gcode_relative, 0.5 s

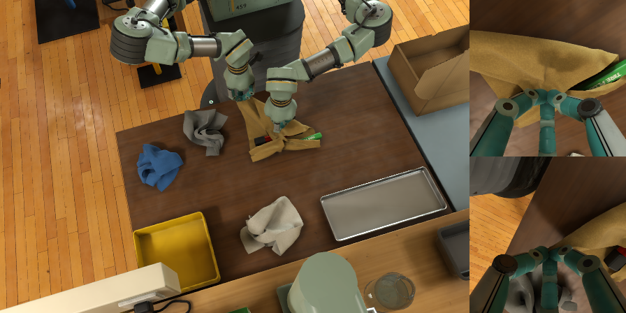R 342 -120 884, 0 0 -100, 100 0 0, 0, tips 0 -7 147, 7 5 148, -3 5 147. L 477 -33 871, 0 0 -100, 3 100 0, 0, tips 0 7 148, 7 -4 148, -6 -4 148. Base. Camera 1037 -252 1953, -42 5 -91, 27 96 -7

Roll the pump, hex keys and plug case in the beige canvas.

T1 G91 G1 X-5.7 Y2.6 Z-13.3 A0.0 B0.0 C0.0 S32.0
T2 G91 G1 X6.4 Y42.7 Z9.8 A0.0 B0.0 C0.0 S28.6
T2 M100 (thumb) 0.0 20.7 0.8
T2 M100 (index) 20.2 -11.4 2.0
T2 M100 (middle) -21.5 -13.1 2.0
